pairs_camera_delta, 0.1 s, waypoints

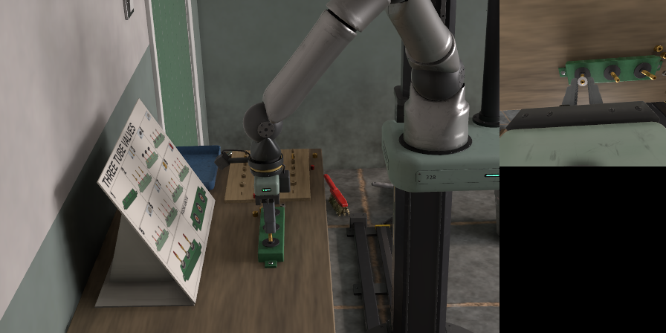R 42 117 1694, 7 90 42, 3 -43 90, 18. Base. Camera 893, -6 -90 -42

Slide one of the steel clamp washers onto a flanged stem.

position x=+1 y=+19 z=+9 rotation rx=+0.0 ry=-0.2 rz=+0.4 grip=-18 | base forward=+0 left=+0 turn_left=+0.0
